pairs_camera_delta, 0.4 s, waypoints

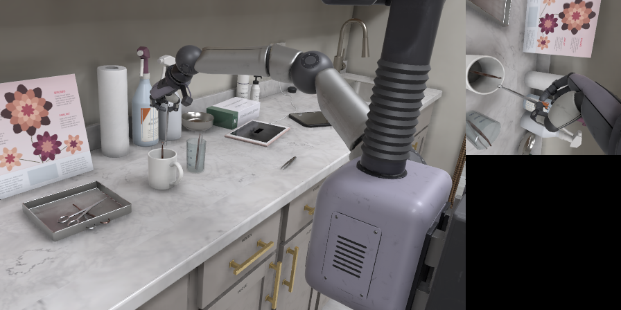R -178 -121 1168, 11 56 82, -98 -5 17, 0, tips 16 30 91, 15 47 92, 5 37 53, -9 36 46. Camera 558, 6 -92 -38

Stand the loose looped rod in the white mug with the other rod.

position x=-6 y=+68 z=+25 rotation rx=-1.9 ry=-1.1 rz=-0.9 thumb thumb_x=+0 thumb_y=+6 thumb_z=-3 index index_x=+1 index_y=-6 index_z=-3 ring ring_x=+0 ring_y=-1 ring_z=+1
